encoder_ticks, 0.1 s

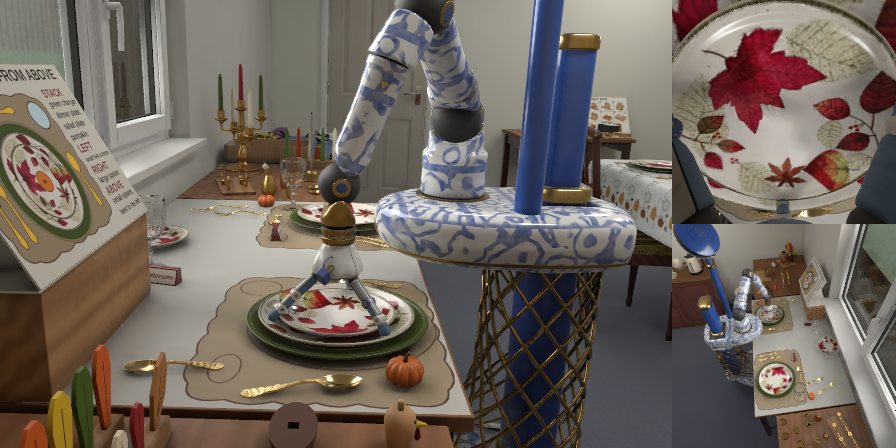R joints -67 48 -21 119 -131 -21 -129, 311 290 11, 0 0 -100, 70 -71 0, 142, tips 0 -114 124, 102 56 124, -101 57 123. Torso joints 557. Base. Camera 319 1305 457, 0 -97 -25, -100 0 2
1280,2599,1807,3407,558,1809,584,142,0,-114,124,102,56,124,-101,57,123,557,0,0,2048

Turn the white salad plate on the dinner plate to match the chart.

1273,2617,1801,3404,603,1812,654,142,0,-108,128,92,62,128,-92,62,127,556,0,0,2048
